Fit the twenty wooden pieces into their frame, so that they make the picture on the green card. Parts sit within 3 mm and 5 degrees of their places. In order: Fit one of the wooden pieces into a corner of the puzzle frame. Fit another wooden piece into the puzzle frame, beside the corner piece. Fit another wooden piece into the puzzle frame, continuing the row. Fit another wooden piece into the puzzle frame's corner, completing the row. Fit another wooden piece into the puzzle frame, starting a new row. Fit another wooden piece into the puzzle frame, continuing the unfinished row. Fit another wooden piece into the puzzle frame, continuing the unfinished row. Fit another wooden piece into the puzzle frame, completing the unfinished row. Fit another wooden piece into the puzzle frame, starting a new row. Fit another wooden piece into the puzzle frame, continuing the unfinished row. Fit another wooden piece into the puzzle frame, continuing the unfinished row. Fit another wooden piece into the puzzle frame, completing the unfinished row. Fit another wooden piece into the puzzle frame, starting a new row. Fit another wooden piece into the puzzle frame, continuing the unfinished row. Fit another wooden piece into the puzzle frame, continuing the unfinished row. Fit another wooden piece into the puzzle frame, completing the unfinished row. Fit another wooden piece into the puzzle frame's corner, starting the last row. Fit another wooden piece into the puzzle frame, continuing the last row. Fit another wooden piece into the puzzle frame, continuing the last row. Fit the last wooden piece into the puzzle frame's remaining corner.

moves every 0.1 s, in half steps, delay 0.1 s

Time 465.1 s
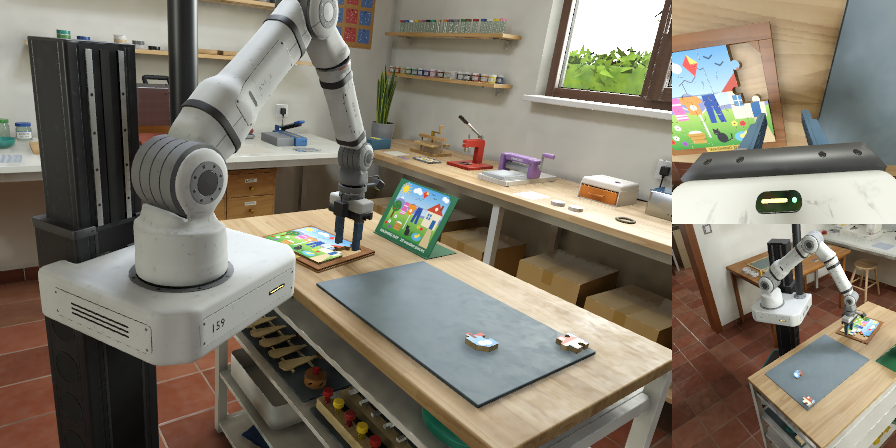C518 R522615546499600500568501427050e489483499

R614500416499510497500
R615502415498510499500
R617500416500510500500
R617500416500510500500
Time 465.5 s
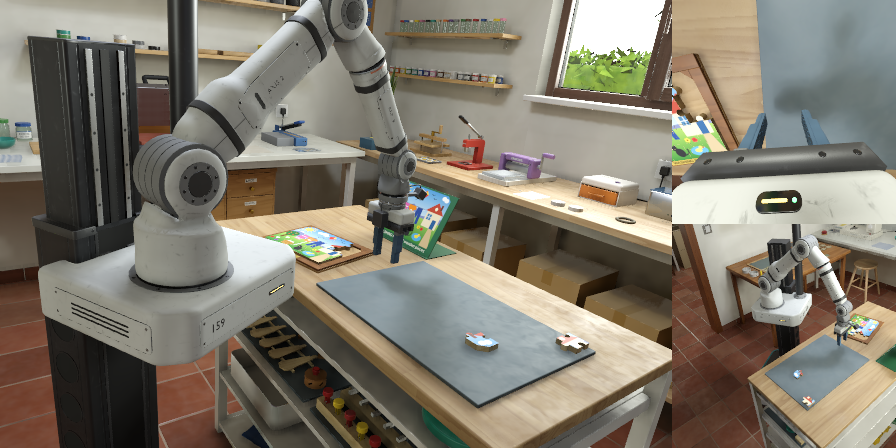C518 R545615528499600500563500422050e501485489

R614500416499508497500
R614500416499506497500
R614500416498506499500
R615500415
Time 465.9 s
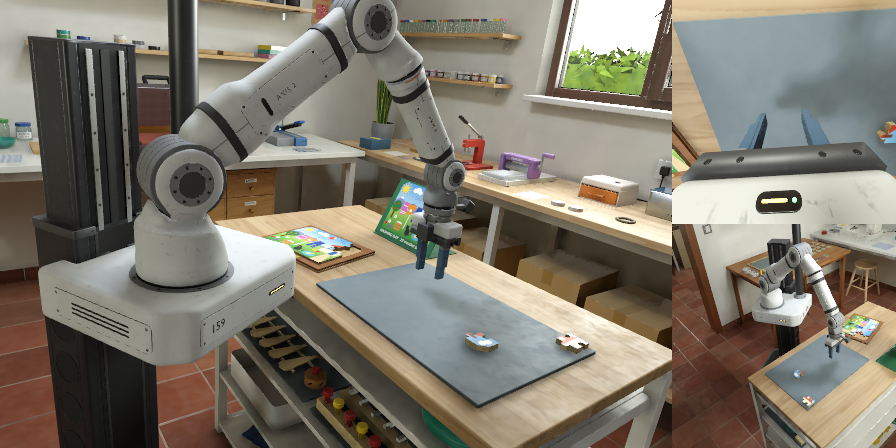C518 R565615512500600500559500419050e510488481

R617500416500504500500
R617500416
R617500416
R616500417499500497500
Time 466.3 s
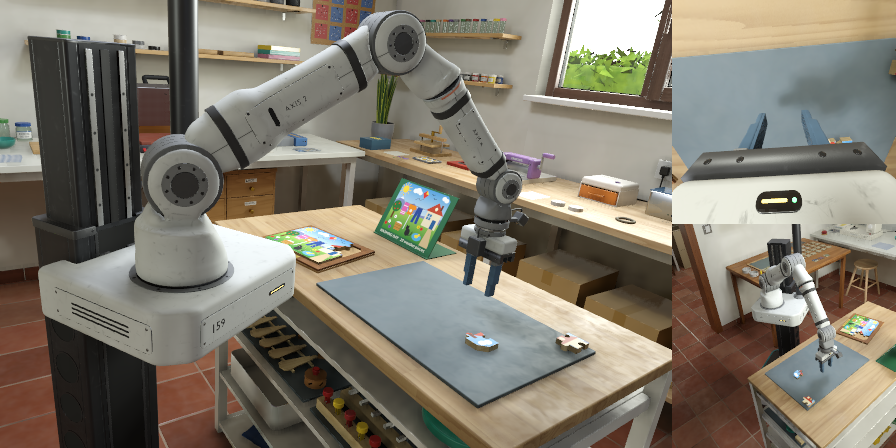C518 R591615492499600500556501417050e524499468

R614500416
R611502417499498497500
R602506426
R587510439500498500500
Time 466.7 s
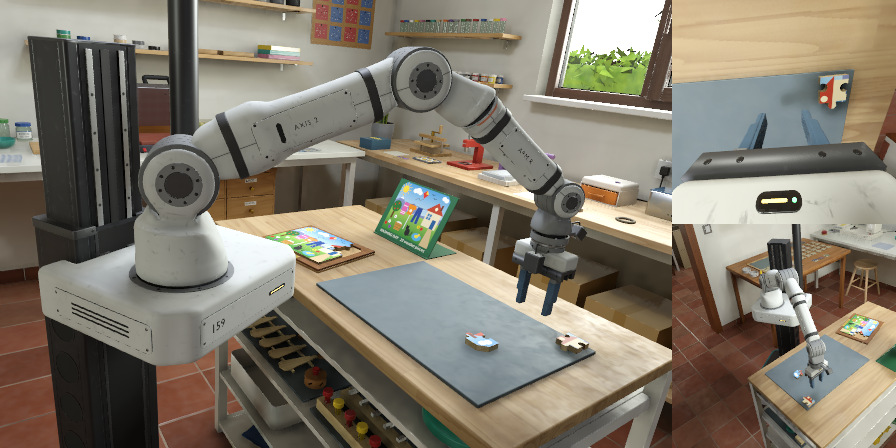C518 R614615474500600500557500418050e535515459

R563514456500498500500
R539518471
R518518487
R506514496
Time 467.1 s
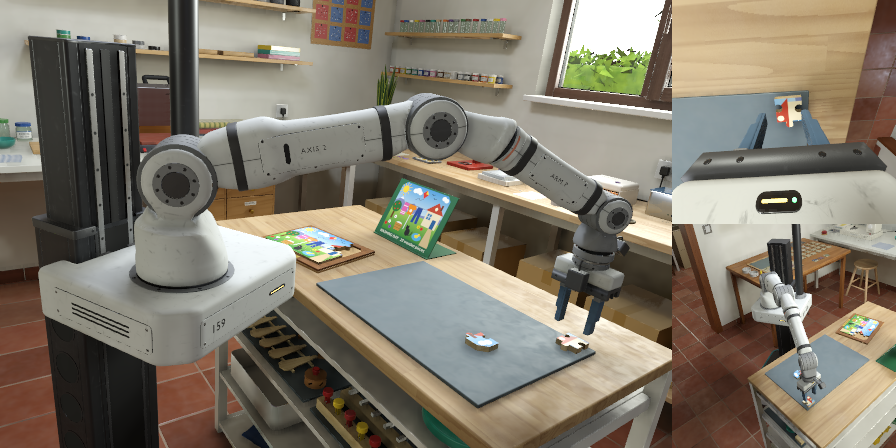C518 R626618465499600500558501418050e539528455

hold
hold
hold
hold
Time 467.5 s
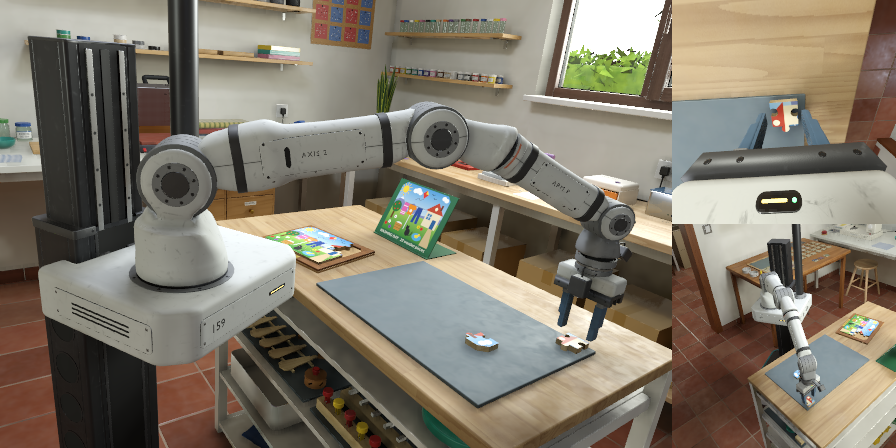C518 R626619465500600500558500418050e539529455

R500510500
R501520498
R501524498
R500520500
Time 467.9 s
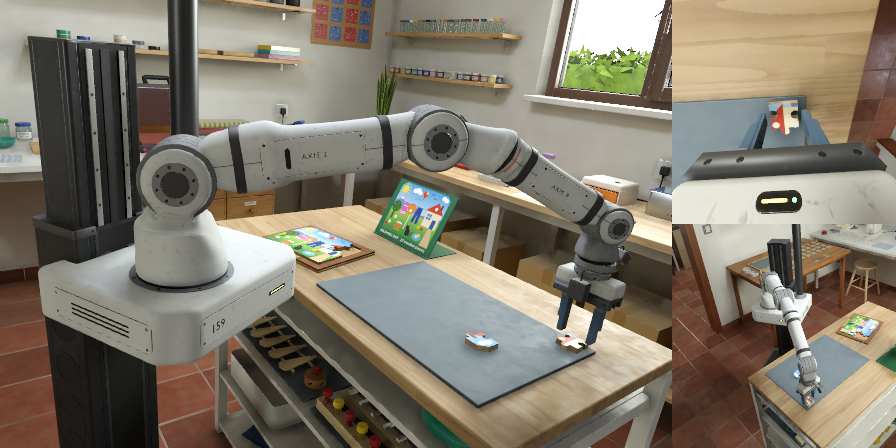C518 R626623465500600500558500418050e540531455

R497514501
R498508499
R500504500
hold
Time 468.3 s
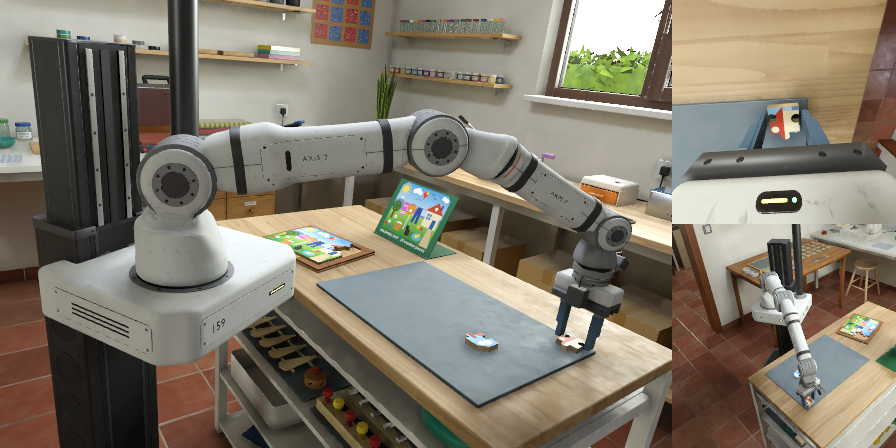C518 R626625465500600500558500418050e540532455

hold
hold
R498500499500500500460
R498500499500500500460
R500500500500500500460
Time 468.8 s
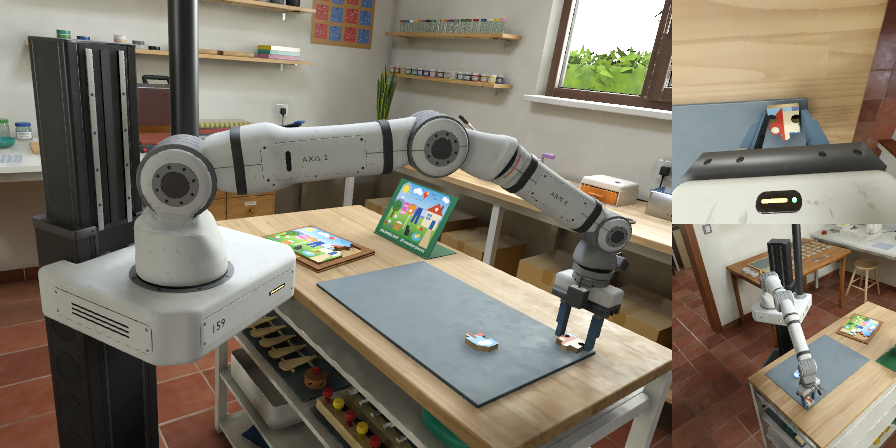C518 R626625465500600500558500418044e540532455

R500498500500500500490
R500498500500500500490
R500498500500500500490
R500500500
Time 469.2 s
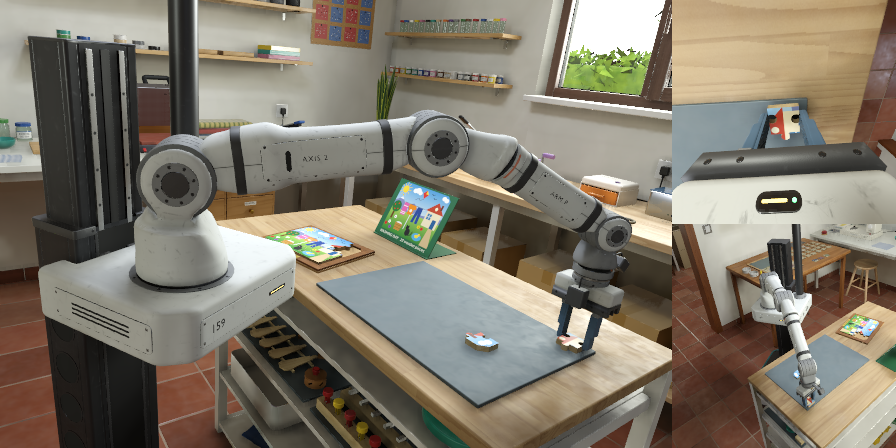C518 R626625465500600500558500418043e540532455

hold
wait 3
R500484500
R496470503
R484456514500506500500
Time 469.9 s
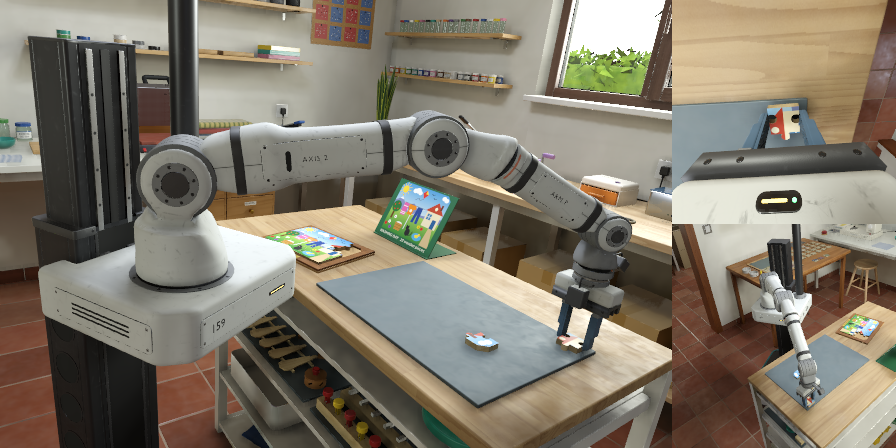C518 R626624465500600500558500418043e540532455

R464456531500514500500
R436464555500526500500
R411478574500538500500
R395490588500542500500
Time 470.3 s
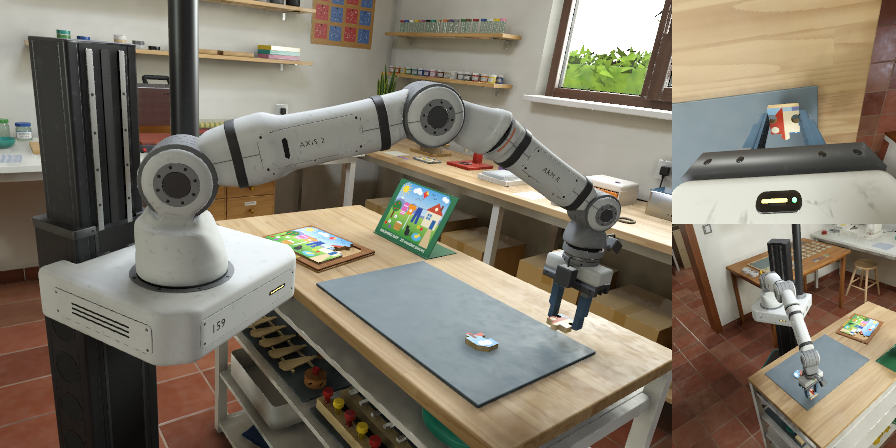C518 R617616473500600500547500411043e534513460

R391496591499542502500
R391498591499542502500
R393498592501542503500
R392498593502542501500
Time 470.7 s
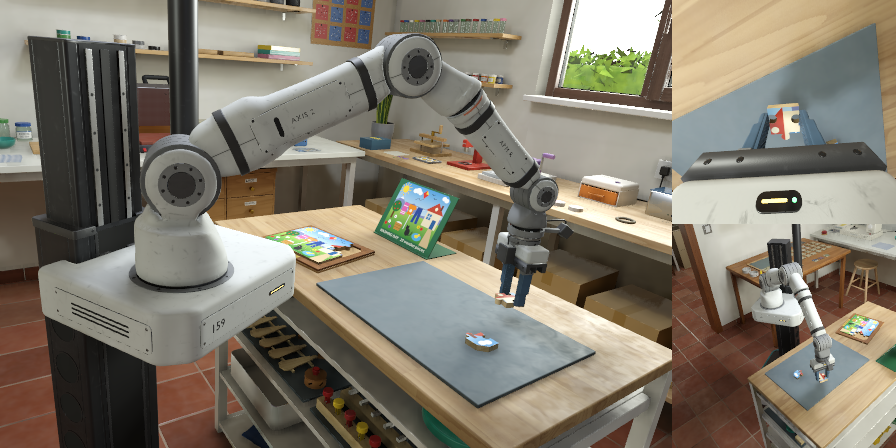C518 R598615490500600499522499402043e526502468

R392498593500540500500
R390500593499538502500
R390500593501538503500
R393500592502538501500
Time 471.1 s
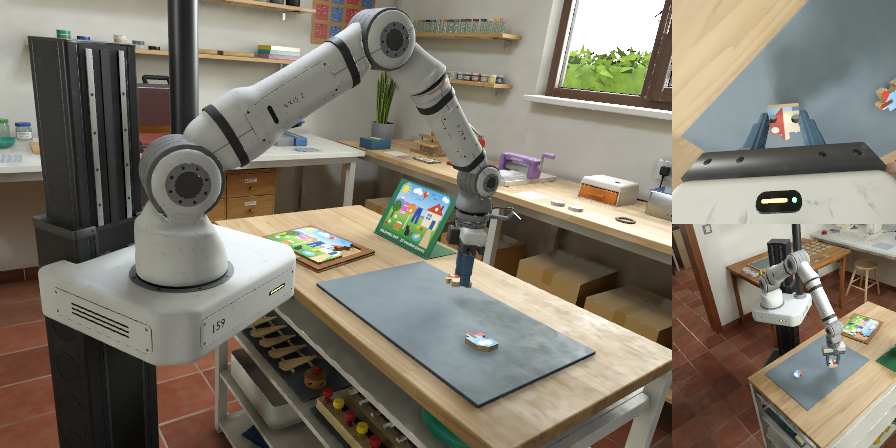C518 R574615512500600499490499401043e513492482

R393498592500536500500
R393498592500536500500
R393500592501534503500
R393500592502534501500
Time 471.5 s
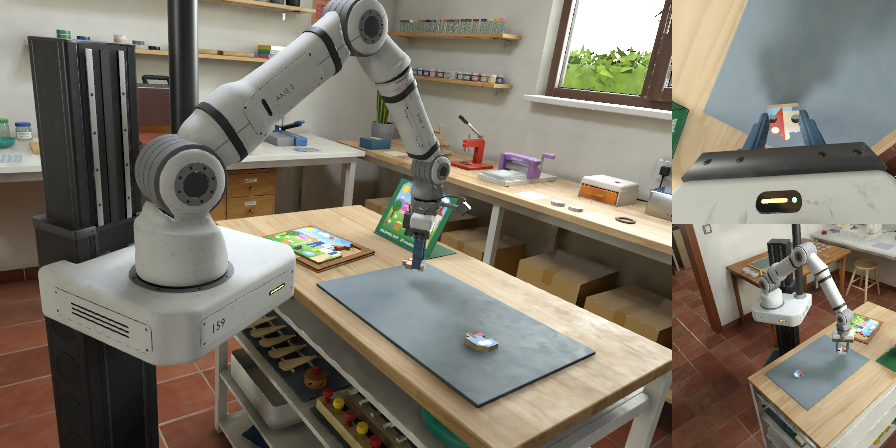C518 R552615531500600499464500407043e501488493

R393500592500534500500
R393498592500534500500
R396500591501534503500
R408506581501530503500
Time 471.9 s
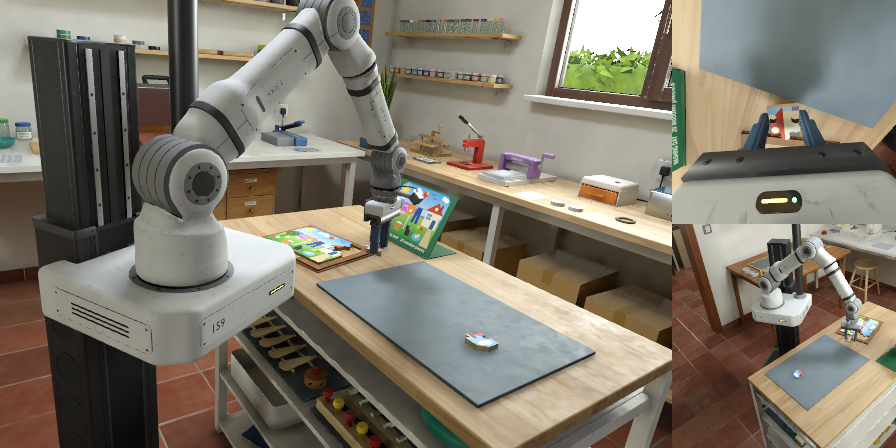C518 R531615551501600499443500418043e489488504

R421514568500526500500
R444522548500518500500
R467526530502512501500
R487522513
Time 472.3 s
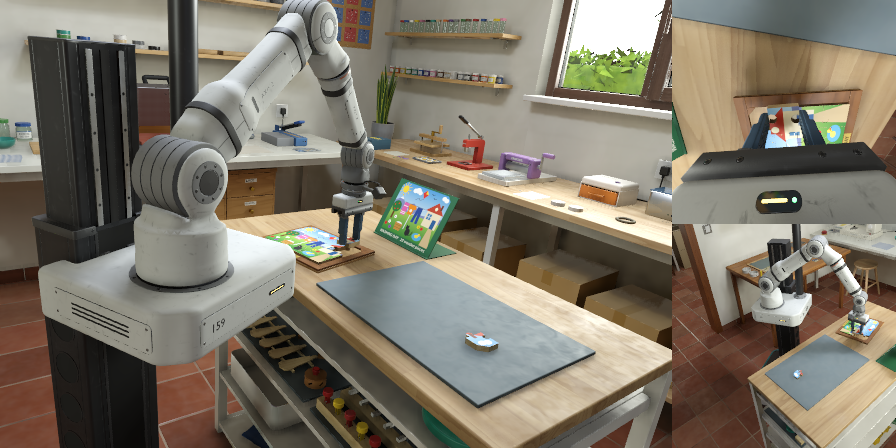C518 R516618564500600499431500428043e483491511

R496516504
hold
hold
hold
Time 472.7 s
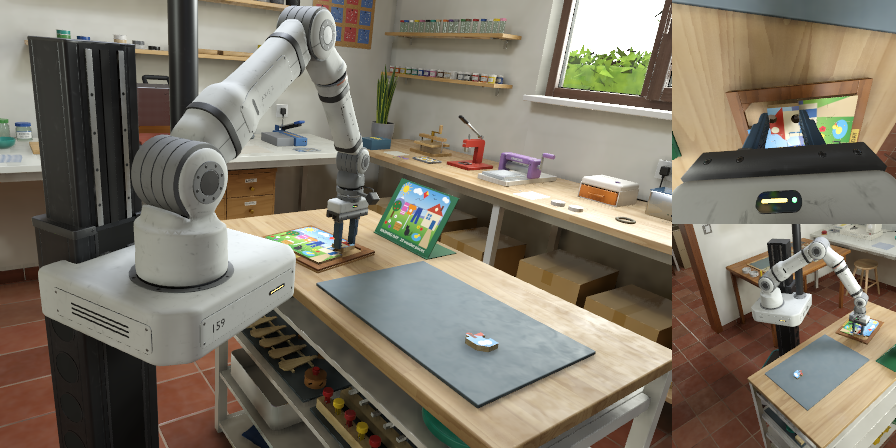C518 R515621565500600500429500429043e483493512

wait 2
R499504497
R499508497
R499508497
R500506500
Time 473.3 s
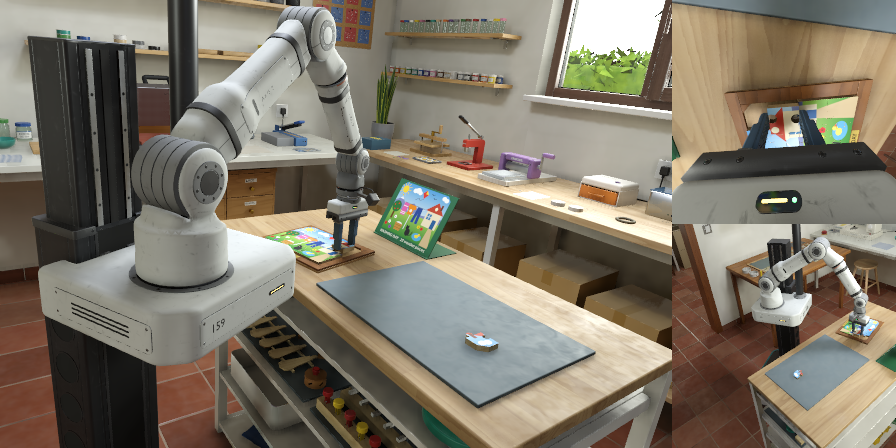C518 R515622565500600500430500429043e484493513

hold
R500504500
hold
R500504500
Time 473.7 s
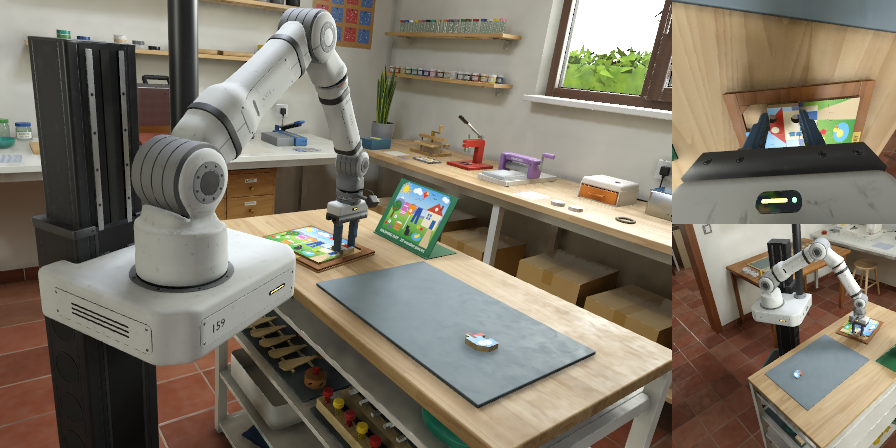C518 R515623565500600500430500429043e484494513

R500504500
hold
R500500500
hold
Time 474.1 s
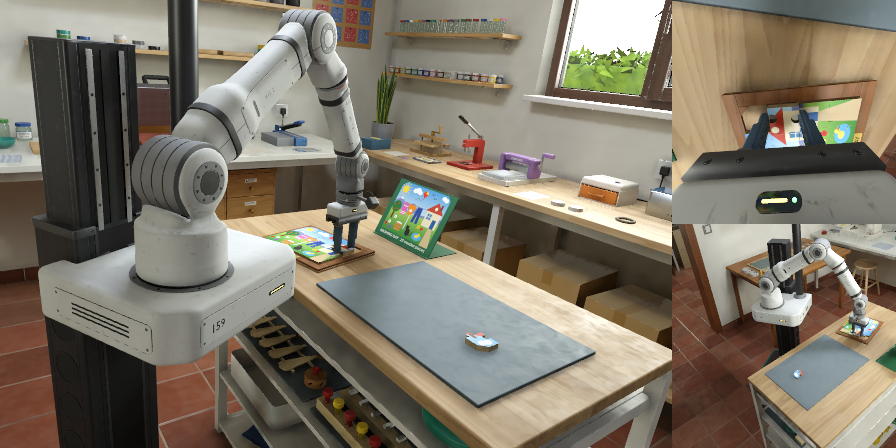C518 R515624565500600500430500429043e484494513

R500500500
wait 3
R500500500
R500502500
R500504500
hold
R500502500500500500510
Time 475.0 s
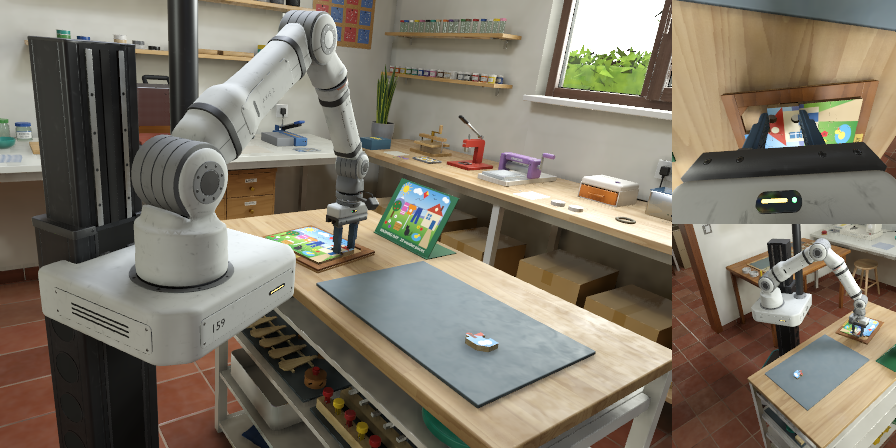C518 R515624565500600500430500429043e484494513

R500500500500500500507
hold
hold
hold
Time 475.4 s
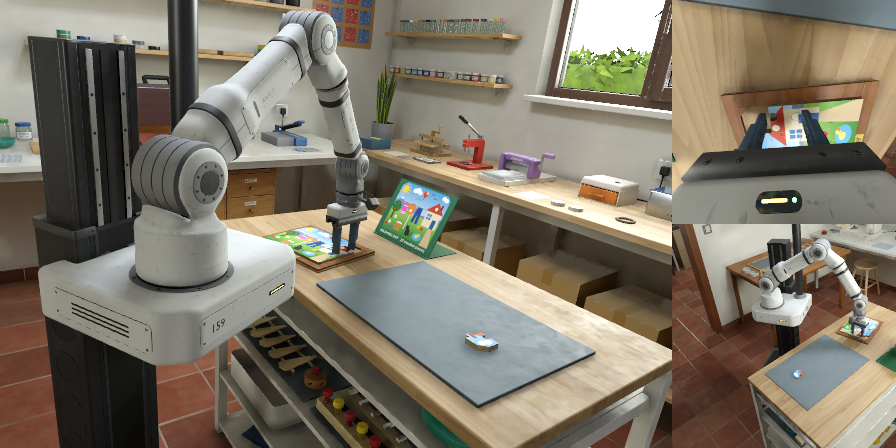C518 R515624565500600500430500429050e484495513

hold
R500488500
R501474498
R511460483
R524458461
R546466427
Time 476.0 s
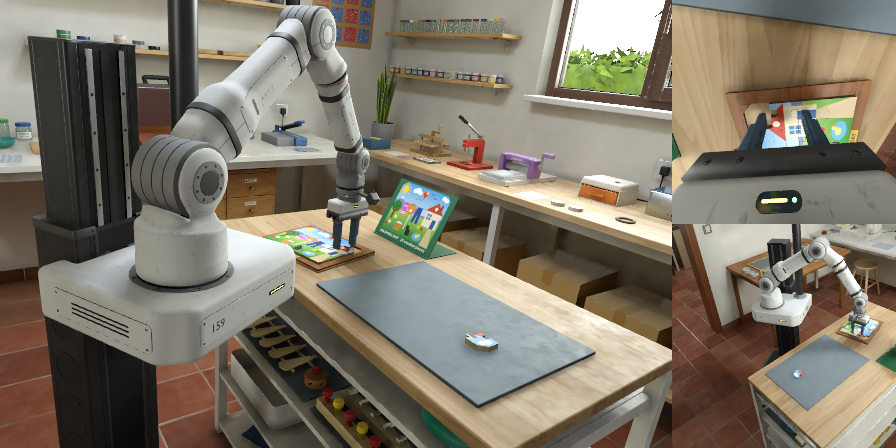C518 R516619563500600500430500429050e484489509

R562478399500502500500
R574490385500504500500
R577496380498506499500
R577500380498506499500
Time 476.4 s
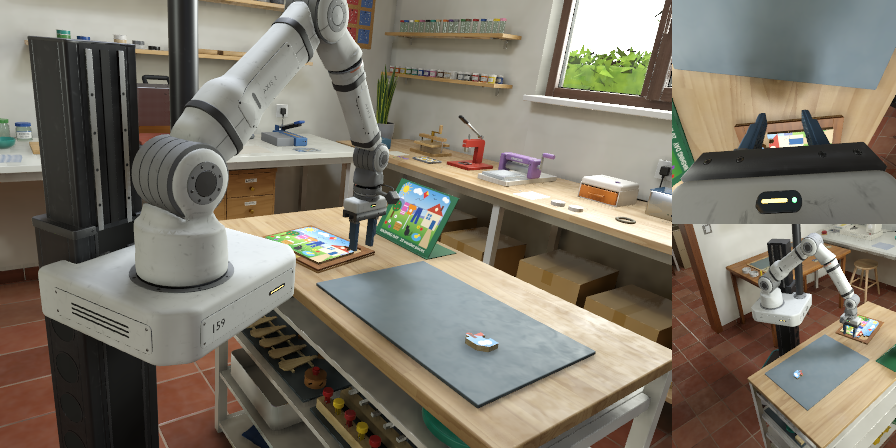C518 R529615542500600501428500430050e492483497

R577500380498506499500
R577500378500508500500
R577500378500508500500
R577500380498508499500
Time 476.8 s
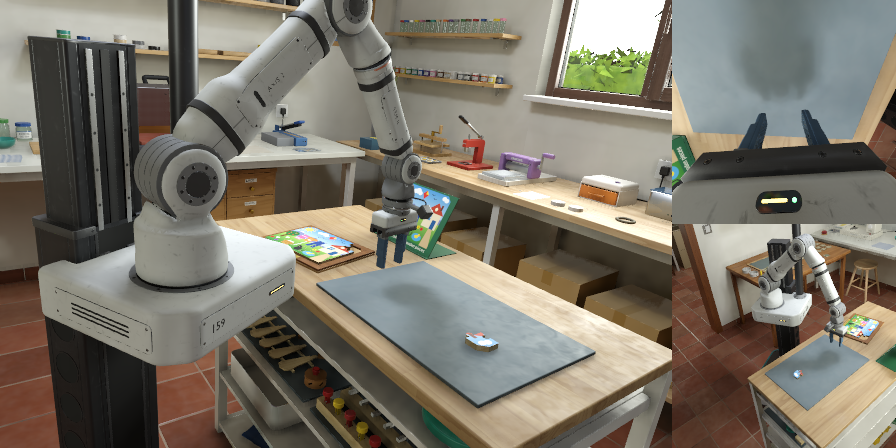C518 R544615517499600501425500434050e501481483

R577500380498508499500
R577500380498508499500
R577500378498508499500
R577500380498508499500
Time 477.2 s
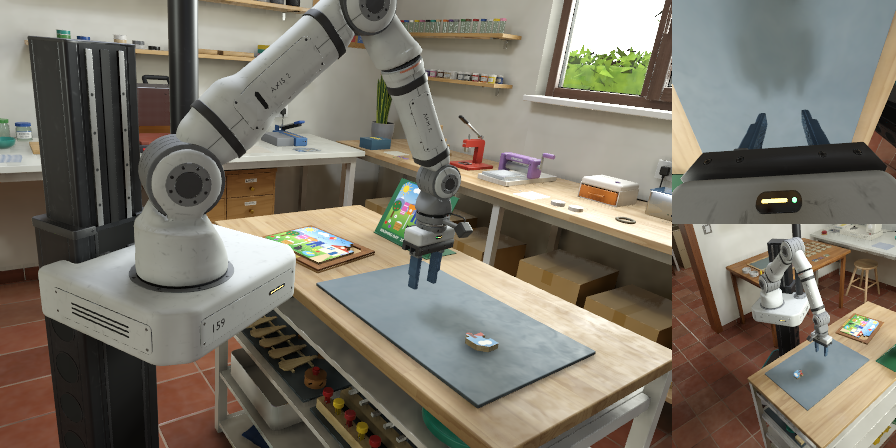C518 R559615491500600500421500438050e510481468

R575500383500506500500
R569504394500506500500
R559510409
R542516434498502499500
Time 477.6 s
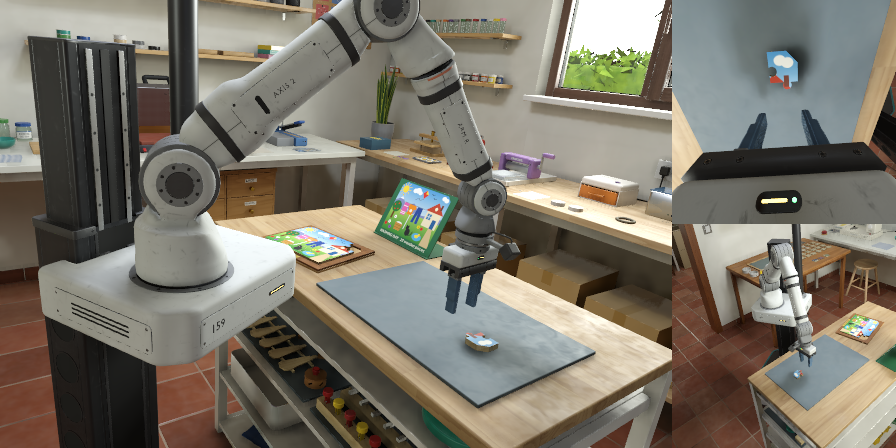C518 R573615468499600501419500442050e517485456

R528518458
R513516479
R505512494
R500508500
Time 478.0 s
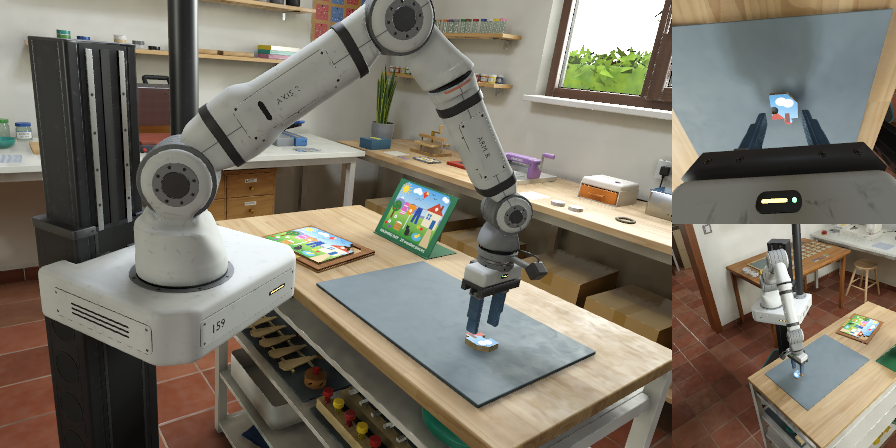C518 R578619460499600500418500442050e520488453

hold
hold
hold
R500508500
R500518500
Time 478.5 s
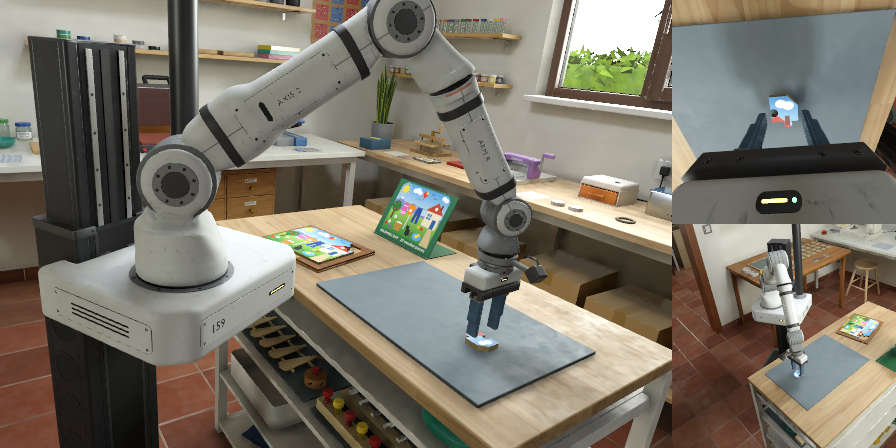C518 R578620460500600500418500442050e521489453

R500524500
R500520500
R498514499
R500508500
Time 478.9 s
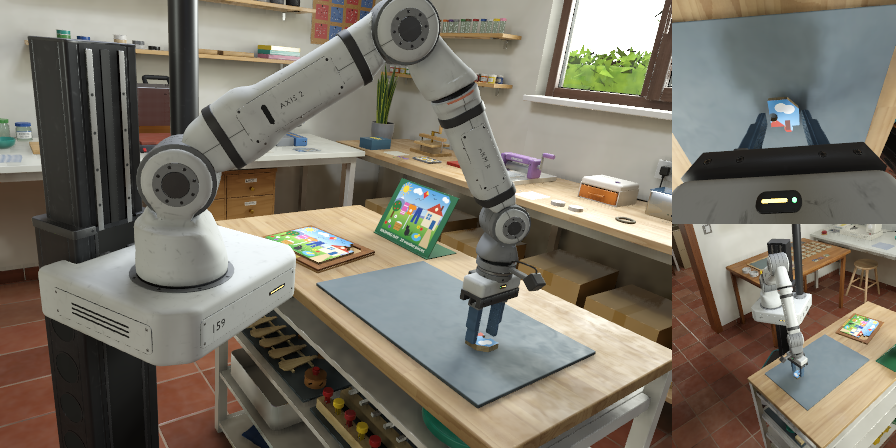C518 R578624460499600500418500442050e523491453

hold
hold
R500500500500500500460
R500500500500500500460
R500500500500500500460
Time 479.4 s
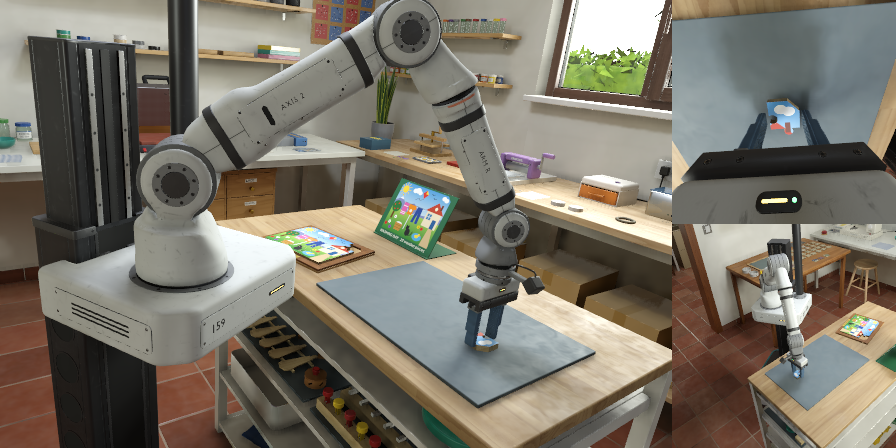C518 R578625460500600500418500442050e523492453

hold
R500500500500500500460
R500500500500500500490
R498500499500500500490
R498500499500500500490
hold
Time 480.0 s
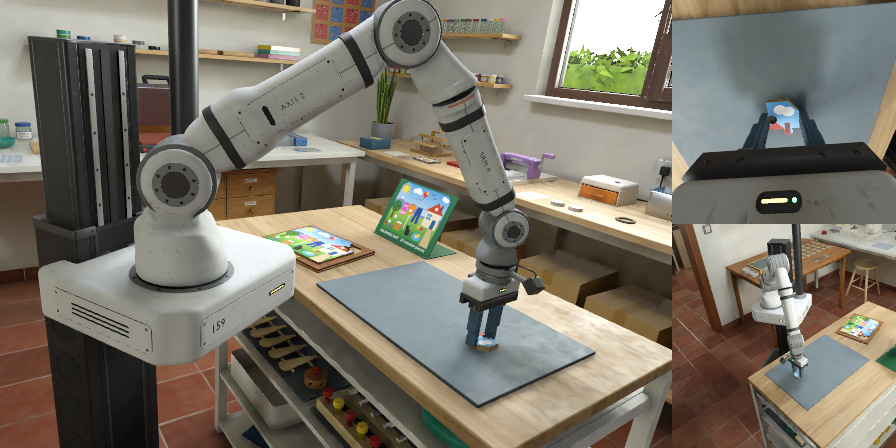C518 R578625460500600500418500442043e523492453

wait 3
R499484502
R498470504
R491458518501494498500
R480460535500484500500
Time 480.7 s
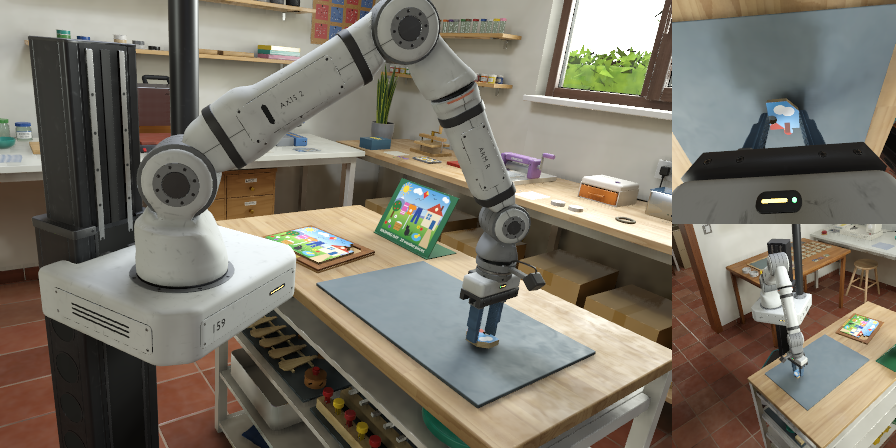C518 R578622460500600500418500442043e521490453

R464466567500470500500
R450478594500456500500
R441490612500448500500
R437496616500446500500
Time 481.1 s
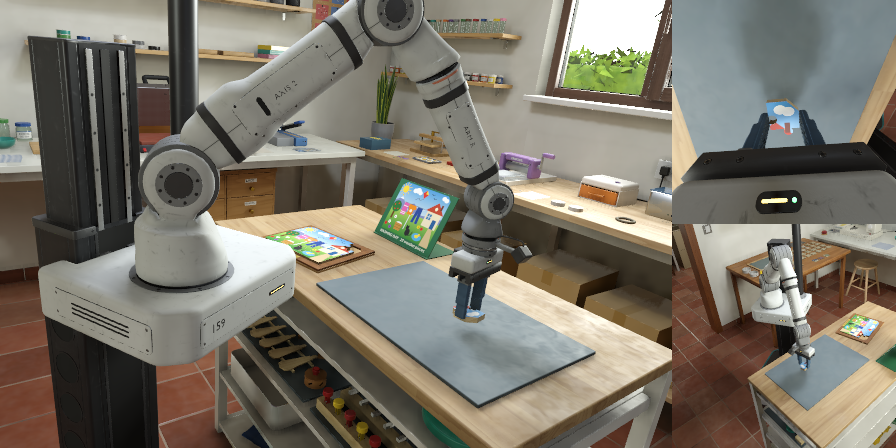C518 R570615476500600500435500424043e513483463

R436500618500446500500
R436500618502444501500
R438500619502444501500
R438500619502444501500
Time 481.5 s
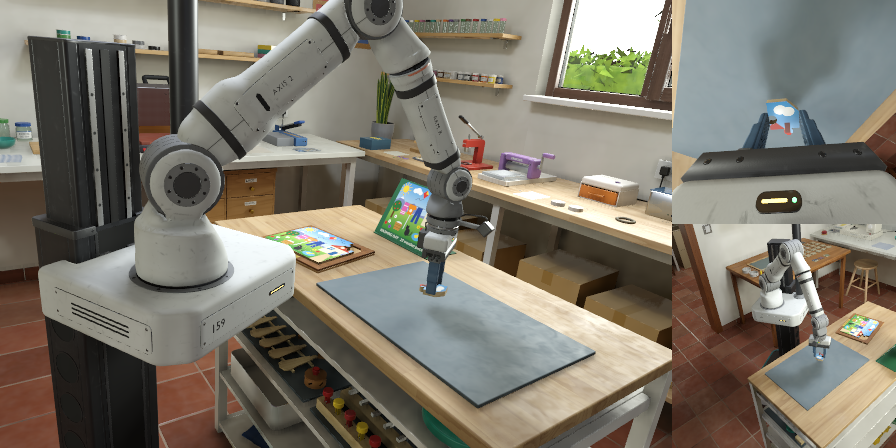C518 R558615500500600500469500405043e507482477

R438500619500444500500
R438500619500446500500
R436500618501446503500
R436500618501446503500
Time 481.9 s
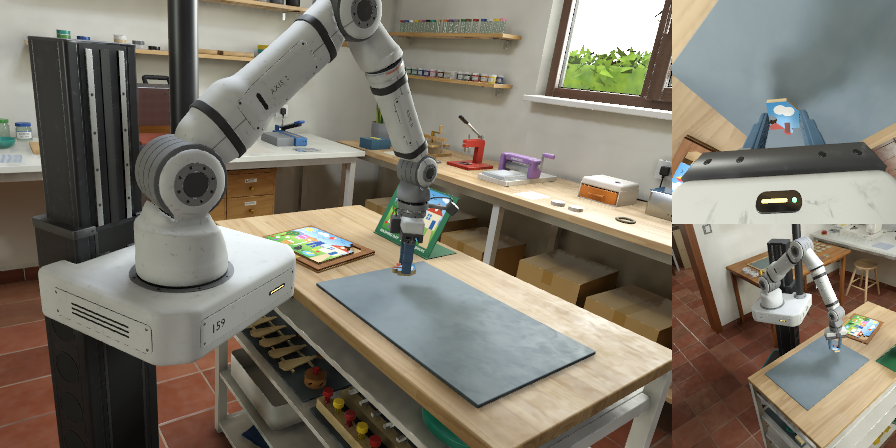C518 R546615525501600499508499400043e499484491

R438500619502446501500
R439500617502448501500
R437500616502450501500
R439500612500452500500
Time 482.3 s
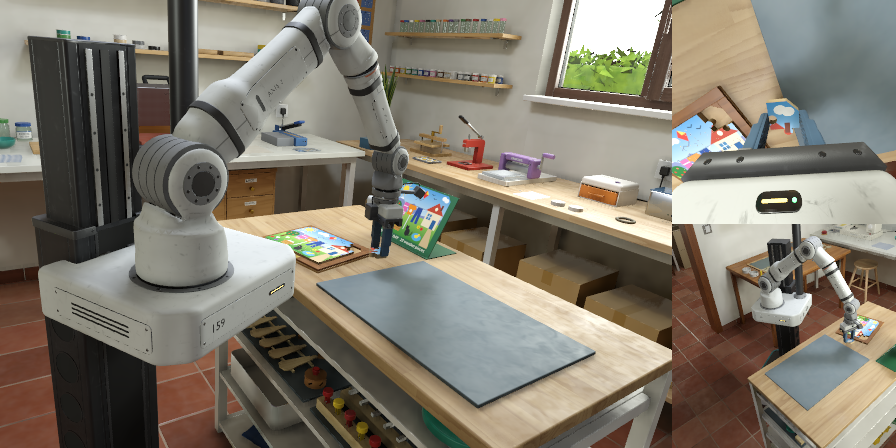C518 R533615549500600500544500410043e491489503

R447506601500458500500
R458512584502466501500
R470520559502476501500
R479524537502484501500
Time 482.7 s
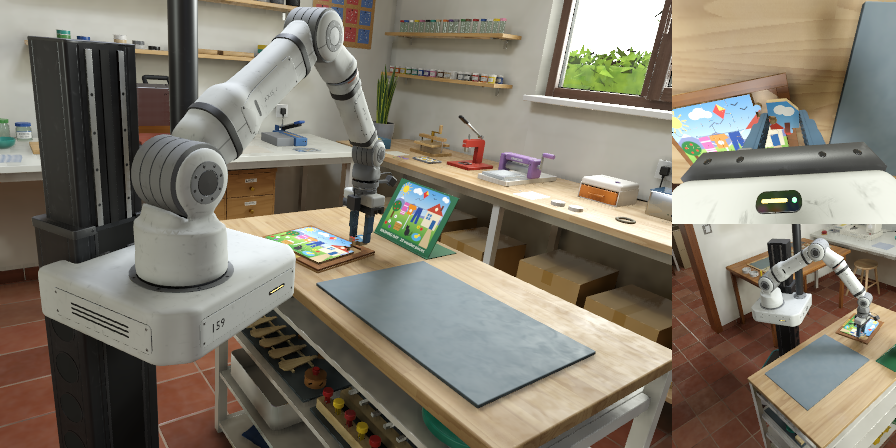C518 R523617569500600499568500426043e486495513

R489520517
R498514504
hold
hold
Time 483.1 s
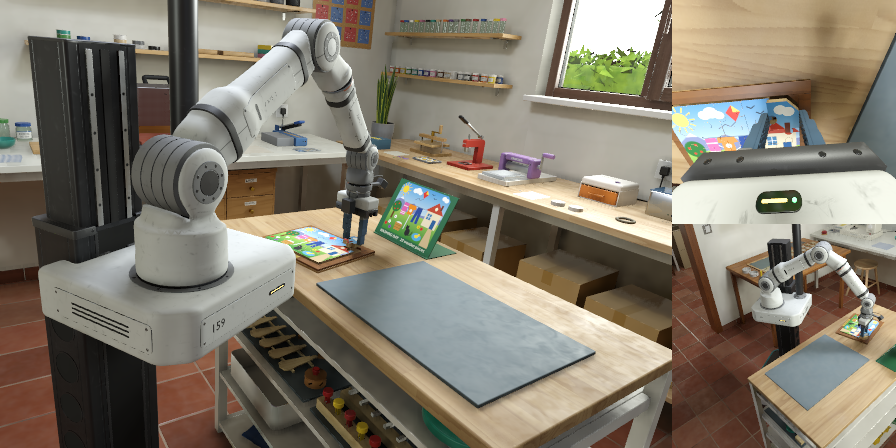C518 R521620572499600500571500430043e486498515

R500500500
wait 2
R501504498
R501508498
R501508498500498500500
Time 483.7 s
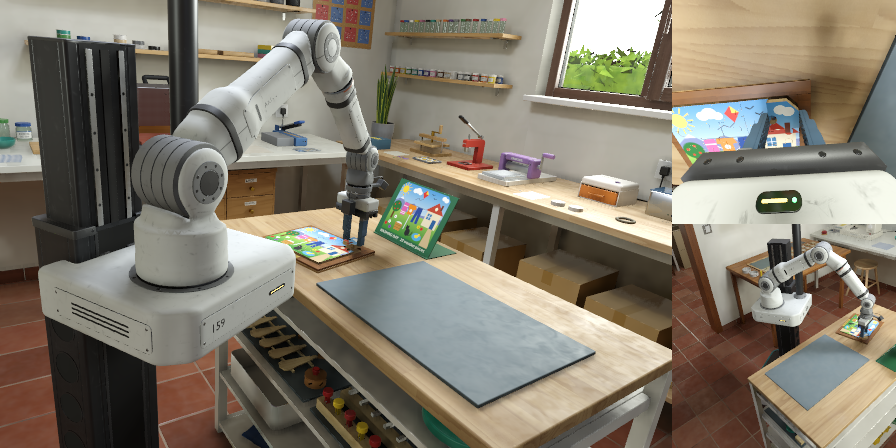C518 R521621572499600500571500429043e486498515

R500504500
R500502500
R500504500
R500504500
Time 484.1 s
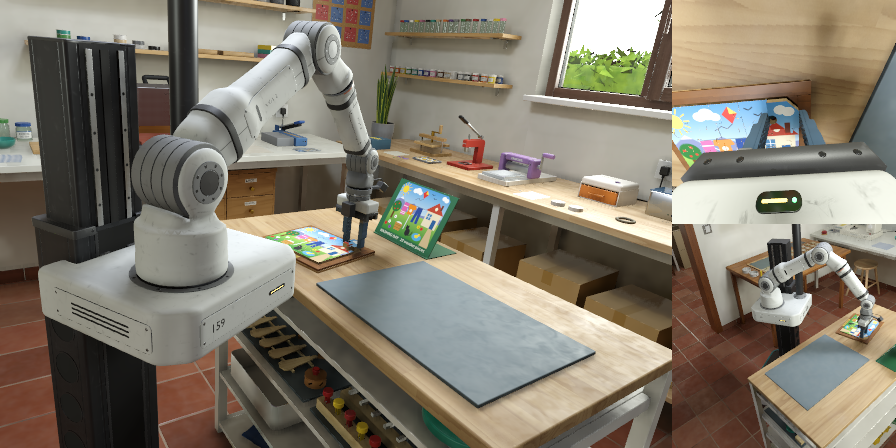C518 R521622572499600500572500430043e486499515

R500504500
hold
R500502500
hold
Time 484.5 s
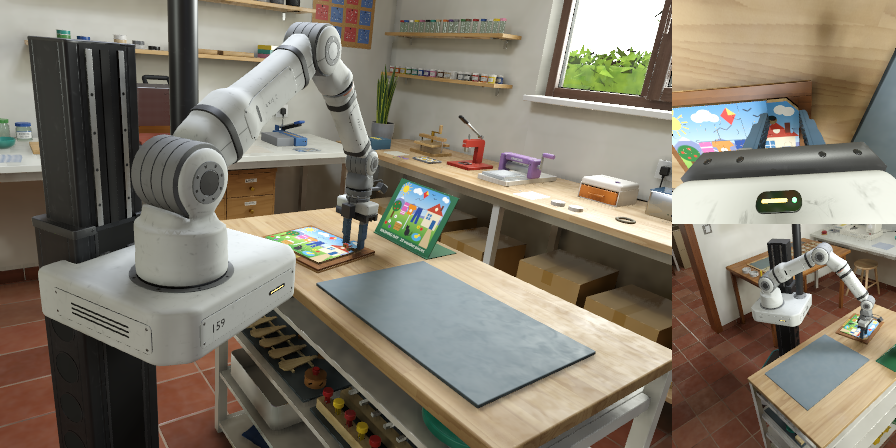C518 R522623572499600500572500430043e487499516

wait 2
R500500500
R498502499
hold
R498502499
R500504500
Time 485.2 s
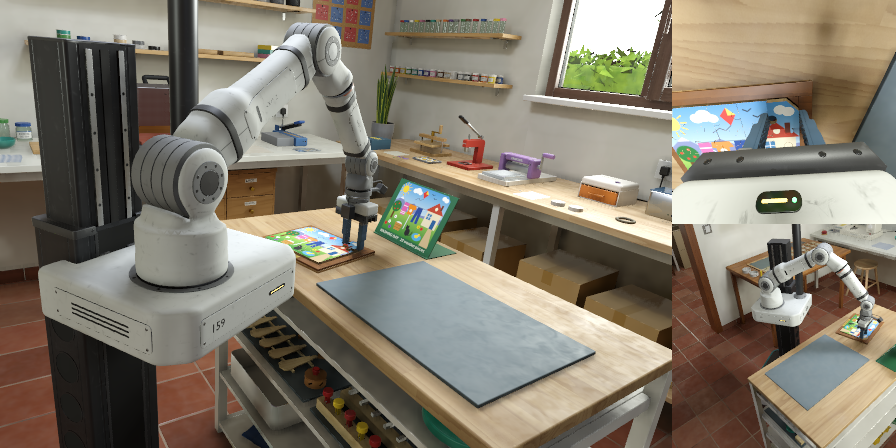C518 R521624572500600500572500430043e487500516

R500506500
hold
R500500500500500500510
R500500500500500500507
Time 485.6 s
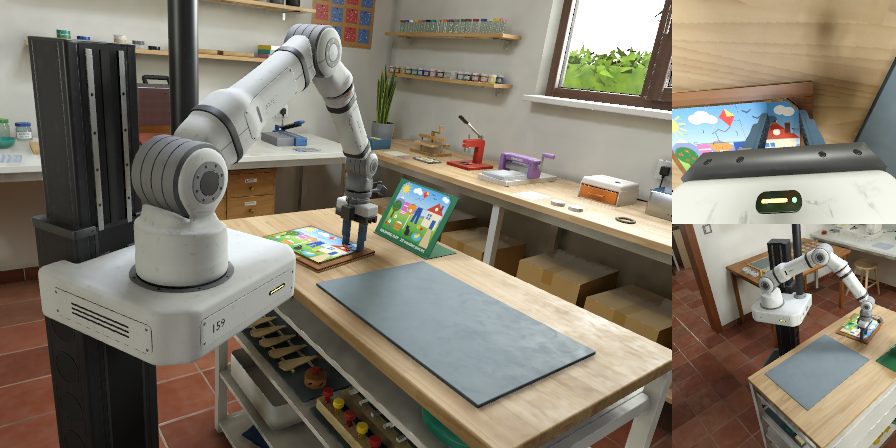C518 R521624572499600500572500430043e487500516

hold
hold
hold
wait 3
R500484500
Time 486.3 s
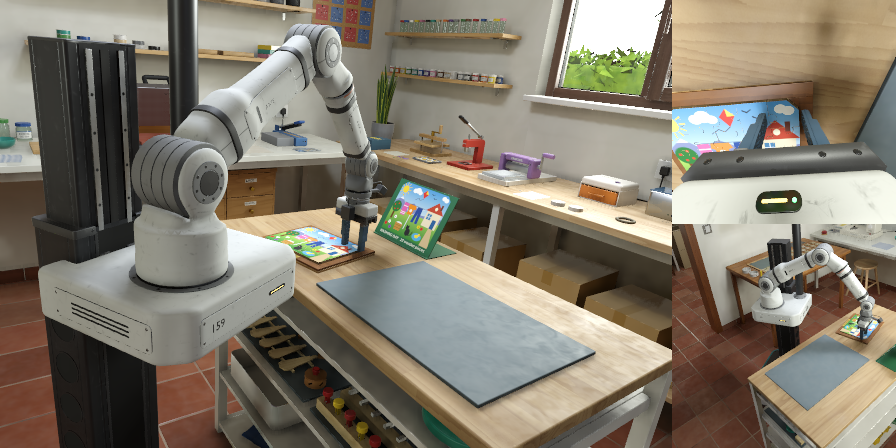C518 R521624572499600500572500430050e487500516

R500468496500502500540
R496458473501502498540
R492458445500504500540
R489448411500508500540
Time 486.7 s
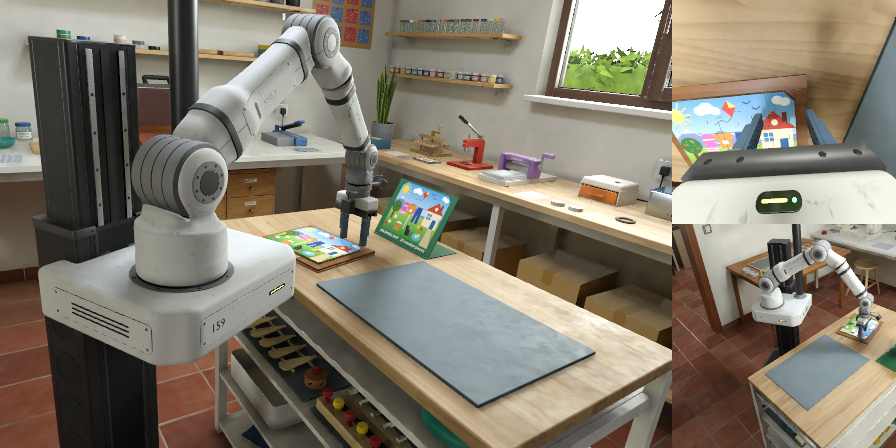C518 R521618569500600500571500429066e486496514

R487440388500510500540
R483438370498512499500
R482444363498514499500
R481454360499516502500
